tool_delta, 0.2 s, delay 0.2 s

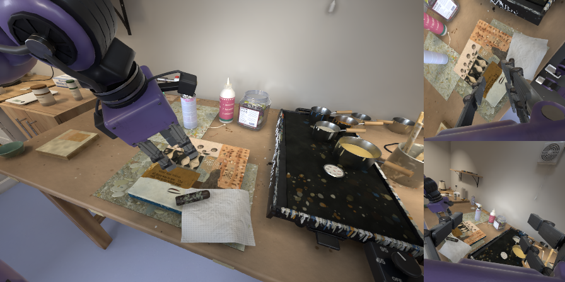R 287 -20 72, -36 7 93, 93 -1 36, 128. L -79 226 273, 21 91 36, 45 24 -86, 43. Camera 429, 0 61 80, 100 0 0

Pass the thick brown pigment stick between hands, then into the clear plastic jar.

R500500500500500500500 L501551554500472516500
